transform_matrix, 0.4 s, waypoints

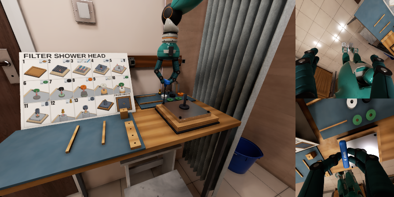R 390 -486 151, 2 2 -100, -75 -67 -3, 10, tips 0 -14 145, 12 13 146, -12 15 146. L 342 184 389, 0 -7 -100, 4 -100 7, 126, tips 0 75 145, 12 -74 147, -12 -74 147. Base. Head -52 22. Camera 165 -73 252, 58 -73 -37, -78 -62 0
right matrix: 0.666 -0.745 0.017 0.390 -0.746 -0.666 0.020 -0.486 -0.004 -0.026 -1.000 0.151; gripper: 0.010; thumb: 0.000 -0.014 0.145; index: 0.012 0.013 0.146; middle: -0.012 0.015 0.146
left matrix: 0.999 0.043 -0.002 0.342 0.043 -0.996 -0.073 0.184 -0.005 0.072 -0.997 0.389; gripper: 0.126; thumb: 0.000 0.075 0.145; index: 0.012 -0.074 0.147; middle: -0.012 -0.074 0.147
base: 0.000 0.000 0.000
head: -0.900 0.383

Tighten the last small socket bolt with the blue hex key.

right matrix: 0.974 -0.227 0.021 0.392 -0.227 -0.974 0.026 -0.484 0.015 -0.030 -0.999 0.157; gripper: 0.000; thumb: 0.000 0.006 0.136; index: 0.012 0.000 0.141; middle: -0.012 -0.005 0.137
